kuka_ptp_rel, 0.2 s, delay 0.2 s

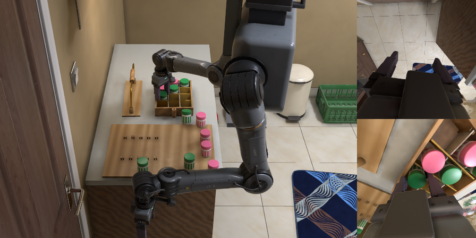R joints 17 11 30 63 -4 -83 3, 462 -510 918, 0 0 -100, -52 -86 0, 56. L joints -17 -5 17 113 7 -95 -24, 310 344 972, 0 0 -100, 0 -100 0, 94. Torso joints 670. Base. Camera -6 1328 2253, 16 -77 -62, -98 -21 1

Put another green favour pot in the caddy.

R: PTP_REL {A1 -0.57, A2 -0.43, A3 0.30, A4 3.13, A5 -0.11, A6 -2.44, A7 -0.03}
